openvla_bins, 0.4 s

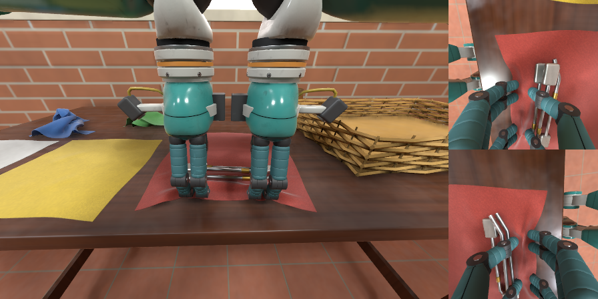R 54 52 237, 0 88 48, -4 48 -87, 14, tips 0 -16 146, 12 15 147, -12 15 147. L -41 50 239, 0 88 48, 4 -48 88, 14, tips 0 16 146, 12 -15 147, -12 -15 147. Base. Head 0 29. Camera 177, 0 -88 -48

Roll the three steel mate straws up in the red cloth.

128 129 129 128 128 128 33 128 127 128 128 129 128 128 130 128 128 130 129 128 128 128 32 128 129 128 128 127 128 128 127 128 128 128 128 128 128
